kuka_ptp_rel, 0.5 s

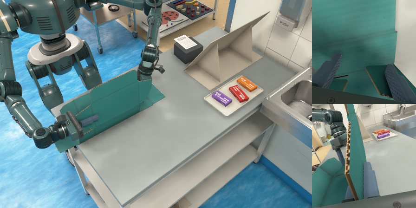R joints 50 21 -28 47 119 -82 -86, 598 -109 1002, 6 99 -9, 100 -6 -4, 3. L joints 79 42 -95 85 95 -61 -75, 524 159 895, 6 -34 -94, 90 -39 20, 75. Torso joints 432. Base. Camera 1345 -377 1888, -54 41 -73, 61 79 -1

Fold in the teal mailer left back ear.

R: PTP_REL {A1 -0.11, A2 0.04, A3 -0.02, A4 0.37, A5 -0.07, A6 0.18, A7 0.19}
R: GRIP(0.0)
L: PTP_REL {A1 4.96, A2 -14.27, A3 -5.97, A4 1.63, A5 -11.79, A6 -6.29, A7 38.79}
L: GRIP(89.2)
